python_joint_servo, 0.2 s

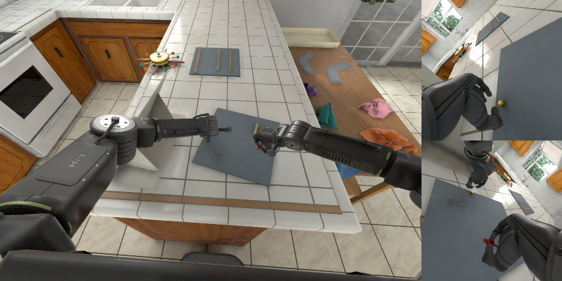R joints 62 50 -89 98 50 -38 30, 536 -166 93, 0 0 -100, 84 54 0, 4, tips 15 26 90, 16 49 91, 5 37 55, -8 34 50, -17 32 45. L joints 68 11 -104 62 37 -61 95, 618 55 42, -1 0 -100, -95 -31 1, 14, tips 14 -21 90, 14 -58 92, 5 -37 62, -8 -33 55, -18 -33 50. Torso joints 932. Base. Head 4 53. Camera 129 3 674, 59 4 -80, 6 -100 0
right.servo_j([1.080, 0.869, -1.557, 1.707, 0.872, -0.663, 0.523])
right.gripper.move(0.004)
right.move_thumb(0.015, 0.026, 0.090)
right.move_index(0.016, 0.049, 0.091)
right.move_middle(0.005, 0.037, 0.055)
right.move_ring(-0.008, 0.034, 0.050)
right.move_little(-0.017, 0.032, 0.045)
left.servo_j([1.192, 0.185, -1.822, 1.079, 0.645, -1.058, 1.650])
left.gripper.move(0.014)
left.move_thumb(0.014, -0.021, 0.090)
left.move_index(0.014, -0.058, 0.092)
left.move_middle(0.005, -0.037, 0.062)
left.move_ring(-0.008, -0.033, 0.055)
left.move_little(-0.018, -0.033, 0.050)
torso.move(0.932)
base.move(0.000, 0.000, 0.000)
head.move(0.063, 0.931)

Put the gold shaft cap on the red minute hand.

right.gripper.move(0.000)
right.move_thumb(0.016, 0.032, 0.087)
right.move_index(0.017, 0.042, 0.088)
right.move_ring(-0.008, 0.034, 0.049)
right.move_little(-0.017, 0.032, 0.046)
left.servo_j([1.140, 0.137, -1.825, 0.954, 0.618, -0.987, 1.639])
left.move_thumb(0.015, -0.020, 0.091)
left.move_index(0.014, -0.058, 0.091)
